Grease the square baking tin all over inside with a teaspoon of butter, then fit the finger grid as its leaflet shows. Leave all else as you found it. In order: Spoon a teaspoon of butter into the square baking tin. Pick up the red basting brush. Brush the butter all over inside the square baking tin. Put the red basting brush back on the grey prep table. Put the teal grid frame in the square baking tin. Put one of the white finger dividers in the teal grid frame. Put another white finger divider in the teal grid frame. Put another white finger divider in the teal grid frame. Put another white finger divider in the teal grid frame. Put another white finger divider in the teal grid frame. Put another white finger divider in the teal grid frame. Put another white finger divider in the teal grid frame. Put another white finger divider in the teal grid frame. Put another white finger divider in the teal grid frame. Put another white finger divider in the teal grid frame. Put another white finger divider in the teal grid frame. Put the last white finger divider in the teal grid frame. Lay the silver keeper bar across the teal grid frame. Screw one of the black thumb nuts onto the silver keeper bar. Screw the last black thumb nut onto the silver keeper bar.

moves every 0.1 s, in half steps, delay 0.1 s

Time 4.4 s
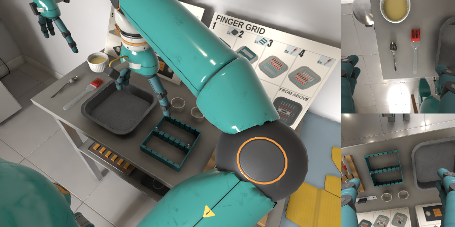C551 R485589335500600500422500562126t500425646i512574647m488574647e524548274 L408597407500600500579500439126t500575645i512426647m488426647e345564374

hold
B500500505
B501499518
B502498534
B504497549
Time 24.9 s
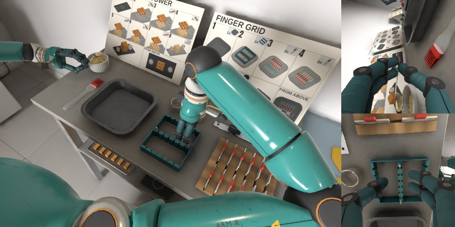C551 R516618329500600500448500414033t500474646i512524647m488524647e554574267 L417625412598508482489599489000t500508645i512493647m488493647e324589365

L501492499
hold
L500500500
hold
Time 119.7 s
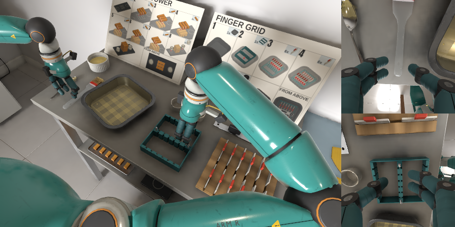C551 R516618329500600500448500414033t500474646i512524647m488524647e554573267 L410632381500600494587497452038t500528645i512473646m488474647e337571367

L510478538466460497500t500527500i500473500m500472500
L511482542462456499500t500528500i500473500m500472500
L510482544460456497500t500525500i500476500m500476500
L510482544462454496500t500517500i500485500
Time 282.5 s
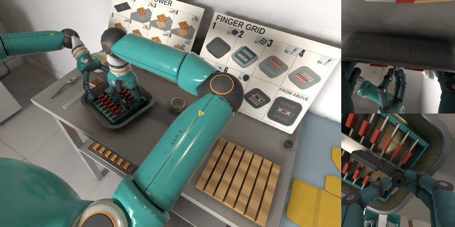C551 R466630365500600500600500497022t500479645i512519646m488519646e526572321 L443634388563548439567506574126t500573646i512427646m488427646e350593375

R500492500501384499500t500501500e501506501
R500496500501384499500t500500501i500502500m500502500
R501498501500386500500t500499501
R503500500500384500500t500498501i500502500m500502500 Lt500499501
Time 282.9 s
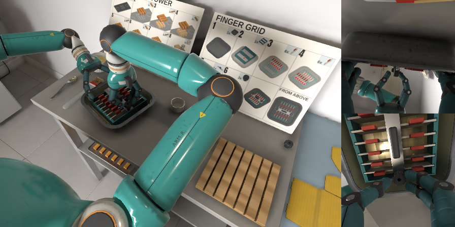C551 R466628365500600500567500574023t500479645i512519646m488520646e526573322 L443634388563548439567506574126t500573646i512427646m488427646e350593375

R503502500500390500500i500502500e503514503
R500502500500428500500
R499500501500472500500
hold
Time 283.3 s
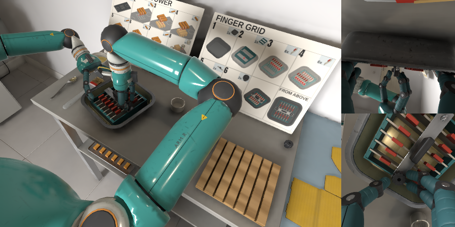C551 R466628365500600500509500600027t500478646i512522646m488521647e527577322 L443634388563548439567506574126t500573646i512427646m488427646e350593375

R501500501 Lt500499500
hold
Lt500500499
R500502500500478500500
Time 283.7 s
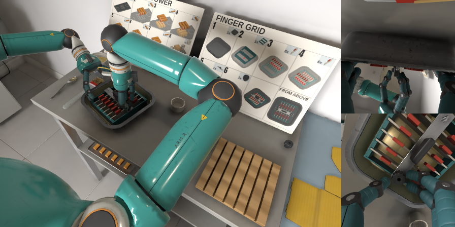C551 R466628365500600500508500600027t500478646i512522646m488521647e527577322 L443634388563548439567506574126t500573646i512427646m488427646e350593375

R501502501500434500500 Li500504502
R501500501501398499500e501508501
R501500501501386499500 Lt500499501
R500500503500384500500
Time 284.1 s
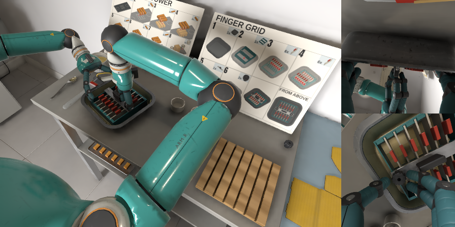C551 R466628365500600501455500589027t500478646i512522646m488521647e527578323 L443634388563548439567506574126t500573645i512427647m488427646e350593375

R500502503500384500500
R501500501501384499500e499512504 Lt500498501
R501500501501384499500
R500500503500384500500e500510503
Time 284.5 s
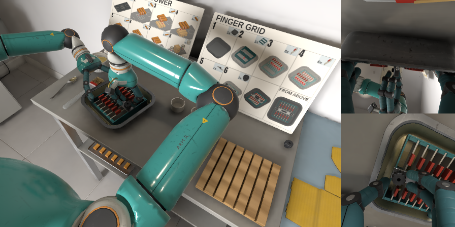C551 R466628365500600501402500522027t500478646i512522646m488521647e527582324 L443634388563548439567506574126t500573646i512427647m488427646e350593375

R500502503500384500500 Li500504501
R500500503501386499500
R499502501501386499500e500510503
R499500501500384500500
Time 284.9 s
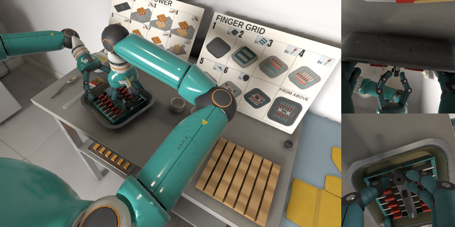C551 R466628365500600500420500440027t500478646i512522646m488521647e527585325 L443634388563548439567506574126t500573646i512427647m488427646e350593375

R499500501500384500500
R499502501501384499500e496506504
R499504501501384499500e503486497
R499508501501384499500
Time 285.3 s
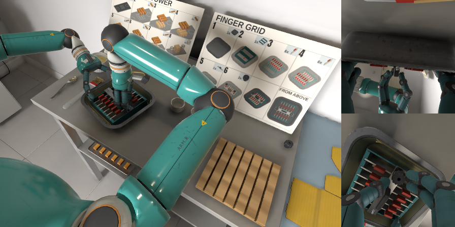C551 R466628366500600500495500400027t500478646i512522646m488521647e527587325 L443634388563548439567506574126t500573646i512427646m488427646e350593375

R500512500500384500500e503510500
R500516500500404500500t500505500i500496500m500495500e503512500
R500514500500444500500
R499508501500498500500t500505500i500496500m500495500 Li500504502
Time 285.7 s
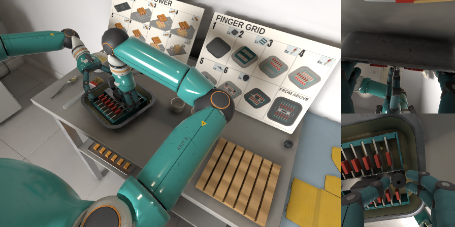C551 R466631365500600500567500426021t500481646i512520646m488519647e527587325 L443634388563548439567506574126t500573646i512427646m488427646e350594375

R501506501500556500500t500501500i500496500m500496500
R501504501500592500500t500503499i500498500
R503502503500606500500t500511496i500493498m500492497e500486497 Lt500499500
R501502501499608501500t500519492i500489496m500487495
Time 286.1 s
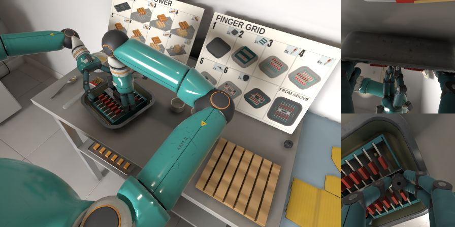C551 R466632366500600500516500401017t500483645i512517646m488516647e527586325 L443634388563548439567506574126t500573646i512427647m488427646e350593375

R501500501499606501500t500516493i500490496m500488495
R503500500499606501500i500489496
R501500499500606500500t500510496i500493498m500492497e501488499
R500500500500606500500 Lt500499501
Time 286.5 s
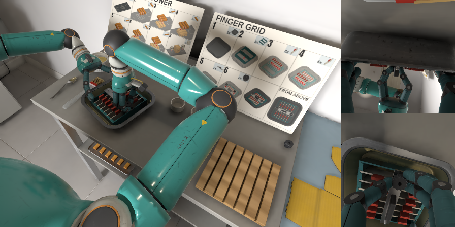C551 R466632366500600500440500420014t500484645i512516646m488515646e527585324 L443634388563548439567506574126t500573646i512427647m488427646e350593375

R500500500499608501500t500512496i500492498m500491497e501484496 Le497504500
R500500500499608501500t500511496i500493498m500492497
R500500500500606500500 Li500505501
R500500500499606501500
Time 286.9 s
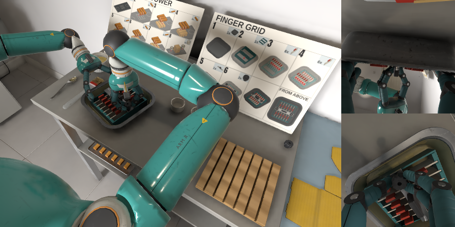C551 R467632365500600500402500479015t500484645i512516646m488515646e528582324 L443634388563548439567506574126t500573646i512427647m488427646e350593375

R500500500499606501500t500512495i500492497m500491497e501488496
R499500499500606500500
R499502501499608499500 Lt500499500
R499504501497608500500t500510496m500492497e496484499 Lt500499500i500504502
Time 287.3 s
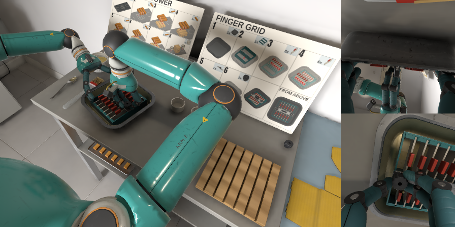C551 R467632365500600501416499555014t500484645i512516646m488515647e528580323 L443634388563548439567506574126t500573646i512427646m488427646e350593375

R499502501499608501500 Lt500500499
R499500501499588501500i500495498 Li500504502
R500502503497546500500
R500502503499514499500t500510497i500496498 Lt500499501
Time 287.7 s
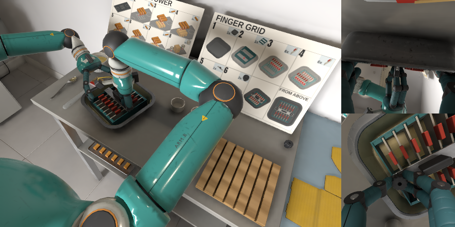C551 R466632365499600501470499595014t500484645i512515646m488516647e528578322 L443634388563549439567506574126t500574645i512427647m488427646e350593375

Rt500509497
Rm500492497
R500502503499518499500t500508497i500497498 Lt500498501
R500502503497558500500m500493497
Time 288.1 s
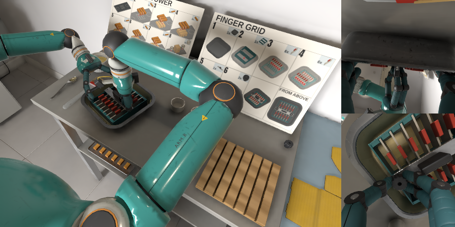C551 R466632365500600501477499597014t500484645i512515646m488516647e528577322 L443634388563549439567506574126t500573646i512427647m488427646e350593375

R500502503497586500500t500507497e496486499
R499502501497596500500t500506498i500497499m500495498
R499500501500590500500t500507497i500496499
R500500503500574500500t500508497m500494498
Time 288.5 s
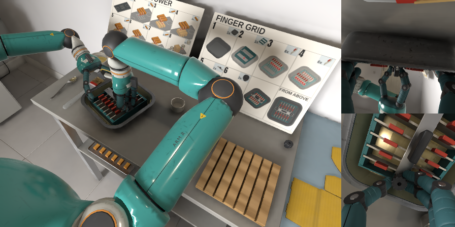C551 R466632365500600500535500594015t500483645i512516646m488516646e527575322 L443634388563548439567506574126t500573646i512427647m488427646e350593375

R500502503500560500500t500510496i500495498m500492497
R501500501499556501500t500511496i500494498m500491497e496488499 Li500503501
R501500501499556501500t500512495i500493497m500490496
R501500501500556500500t500513495
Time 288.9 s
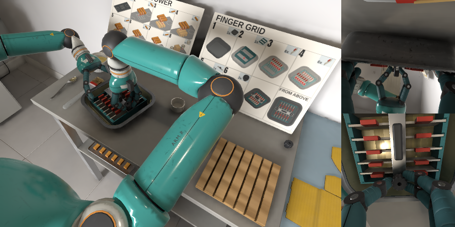C551 R466632365499600500576500564015t500484645i512515646m488516646e527573321 L443634388563548439567506574126t500573646i512427647m488427646e350593375

R501500501500556500500
R501500501500556500500
R501500501499546499500m500489496
R501500501499526499500
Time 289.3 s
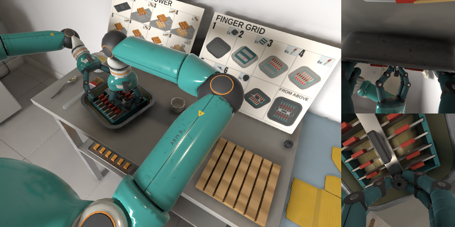C551 R466632365500600500594500534015t500484645i512515645m488516646e526572321 L443634388563548439567506574126t500573646i512427647m488427646e350593375

Rt500514495
Lt500499500
hold
R503500500500500500500t500508497i500497499m500493498
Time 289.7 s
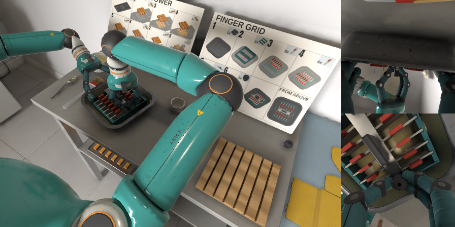C551 R466632365500600500596500528015t500483646i512515645m488516646e526572321 L443634388563548439567506574126t500573646i512427647m488427646e350593375

R503498500t500501500i500499500m500499500
R503496500500498500500t500499500i500501500m500501500
R501494499500494500500t500498500i500503500m500503500 Lt500499501
R501490499500472500500t500497500i500505500m500504500
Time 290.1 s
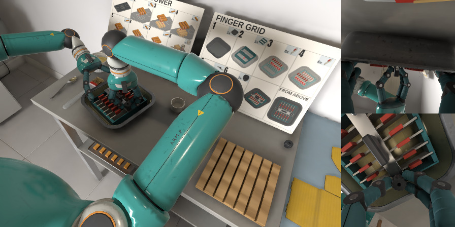C551 R466632365500600500596500530018t500481646i512515646m488518647e526572321 L444634388563548439567506574126t500573646i512427646m488427646e350593375

R501486499500434500500t500498499e500500500 Li500503502
R500488500500406500500m500502500
R500490500501396499500t500498499e501506501
R501494499501394499500i500501501m500501500e503506500
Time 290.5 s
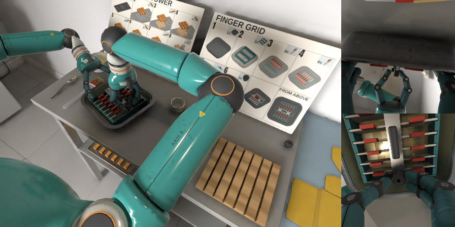C551 R466629365500600500560500580025t500479645i512520646m488521647e526573321 L443634388563548439567506574126t500573646i512427647m488427646e350593375

R503498500500394500500t500499500i500502501
R501500501500394500500
R501500501500394500500 Lt500500499i500503501
R501502501500396500500e500508503
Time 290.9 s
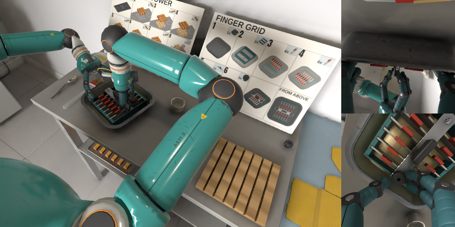C551 R466628365500600500493500600027t500477645i512521647m488522647e527575322 L443634388563548439567506574126t500573646i512427647m488427646e350593375

R501500501501396499500 Lt500501499i500503500
R501500501501394499500 Lt500501500
R500504503500394500500
R500508503500394500500e501516504 Lt500499501
